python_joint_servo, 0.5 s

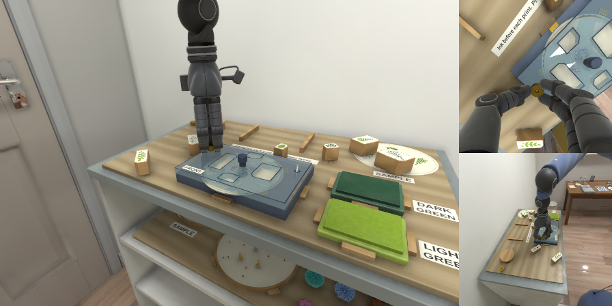R joints 115 42 -121 117 -70 10 -64, 686 -236 70, 0 0 -100, -70 -71 0, 12, tips 0 -18 176, 15 17 177, -15 16 177. Torso joints 611. Camera 321 -587 276, 70 57 -43, 61 -79 -5
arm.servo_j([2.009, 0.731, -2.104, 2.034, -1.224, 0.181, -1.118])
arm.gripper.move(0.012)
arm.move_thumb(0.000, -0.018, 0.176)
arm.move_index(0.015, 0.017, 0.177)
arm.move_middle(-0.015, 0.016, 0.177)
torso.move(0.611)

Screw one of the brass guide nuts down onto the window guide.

arm.servo_j([1.966, 0.752, -2.041, 2.032, -1.271, 0.163, -0.164])
arm.gripper.move(0.000)
arm.move_thumb(0.000, -0.004, 0.170)
arm.move_index(0.015, 0.006, 0.173)
arm.move_middle(-0.015, 0.006, 0.174)
